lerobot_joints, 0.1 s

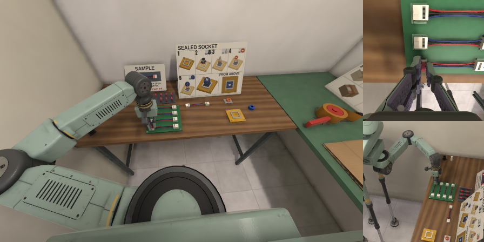R joints -79 93 84 125 84 93 133, 601 109 822, 0 0 -100, 0 -100 0, 9. Torso joints 602. Base. Camera 230 -7 1323, 60 -6 -79, -9 -100 0
{"j1.pos": -78.9, "j2.pos": 93.1, "j3.pos": 83.8, "j4.pos": 125.3, "j5.pos": 83.8, "j6.pos": 93.4, "j7.pos": 133.2, "grip.pos": 7, "t1.pos": 601.5, "forward.pos": 0.0, "left.pos": 0.0, "turn_left.pos": 0.0}

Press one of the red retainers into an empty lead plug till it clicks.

{"j1.pos": -78.9, "j2.pos": 93.1, "j3.pos": 83.8, "j4.pos": 125.3, "j5.pos": 83.8, "j6.pos": 93.4, "j7.pos": 133.2, "grip.pos": 15, "t1.pos": 601.5, "forward.pos": 0.0, "left.pos": 0.0, "turn_left.pos": 0.0}
